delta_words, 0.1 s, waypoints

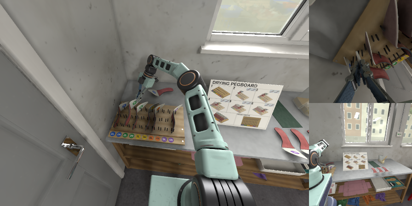R -118 647 607, -42 86 -29, 67 8 -74, 3. Base. Head 6 49. Camera 763, 0 75 66, 100 0 0

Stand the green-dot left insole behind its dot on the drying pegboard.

R down 16 close 3 E499500
